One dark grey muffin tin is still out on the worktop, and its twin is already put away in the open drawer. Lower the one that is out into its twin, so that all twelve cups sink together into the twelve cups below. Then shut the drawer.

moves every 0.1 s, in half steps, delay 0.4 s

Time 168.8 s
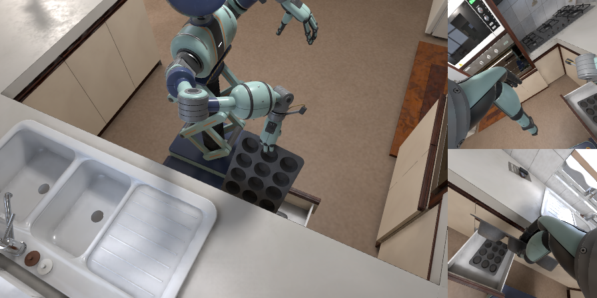C559 R528757400505600509451510414001t515539623i523555624m507556625r490543555e458684399 L549683466500600500411500546096t515512623i521394624m504394625r487393622e544660556

hold
R497494505
R495494504
R493494503
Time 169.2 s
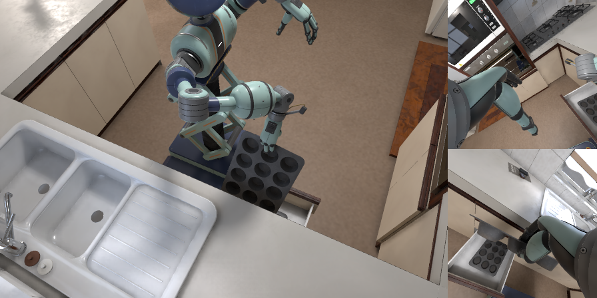C559 R528757400504600508451509413001t515539623i523555624m507556625r490543555e458684399 L549683466500600500411500546096t515512623i521394624m504394625r487393622e544660556

hold
hold
Rm498482487
hold
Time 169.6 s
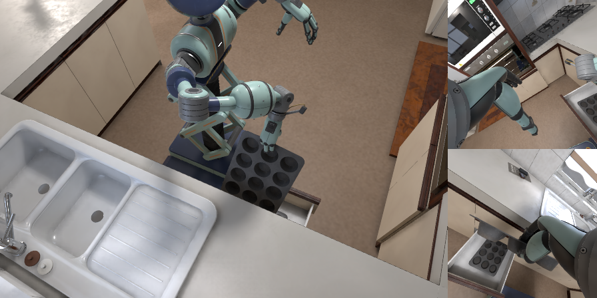C559 R528757400504600508451509413001t515539623i523555624m507556625r490543555e458684399 L549683466500600500411500546096t515512623i521394624m504394625r487393622e544660556

R498498503 L496504502
R496506502e523514506 L496512502e508526489
R496516502e521526508 L498520503e508536489
R496526502e523536506 L497528505e508544489
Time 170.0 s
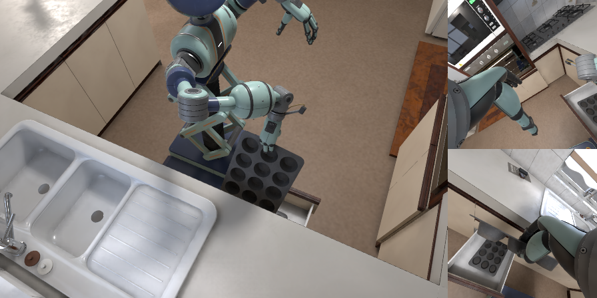C559 R528757400504600508451509413001t515539623i523555624m507556625r490543555e458684399 L549683466500600500411500546096t515512623i521394624m504394625r487393622e544660556

R499530502e523540506 L496534502e508548489
R497538500i498485493m500481486e524546505 L496542502e510554490
R496546502e524548505 L496550502e512556489
R496544502e524548505 L496548502e511556491
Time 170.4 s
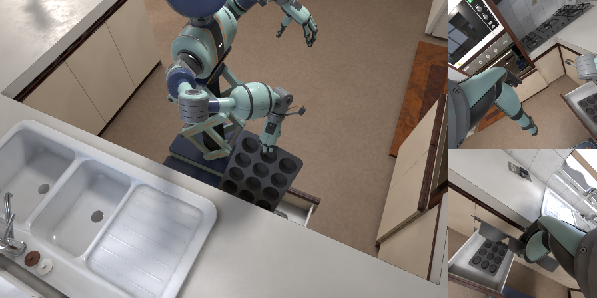C559 R528760400504600508451509413001t514539623i522555624m505556624r490543555e458686399 L549686466500600500411500546096t515512623i521394624m504394625r487393622e544663556

R496538502496500502500e523546506 L498542503e510554490
R496536502e523544506 L497538505e510554490
R498536503e523544506 L495538504e510552490
R498532503e521544505 L496538502e507550490
